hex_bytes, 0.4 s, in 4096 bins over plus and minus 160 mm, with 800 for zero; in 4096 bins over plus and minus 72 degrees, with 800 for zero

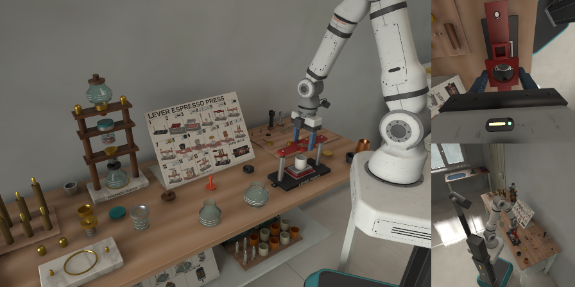R 321 578 1062, -1 100 -1, 53 0 -85, 66. Base. Camera 717, -1 47 88, 100 2 0

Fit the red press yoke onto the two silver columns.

7F47F080F800800800776800800800
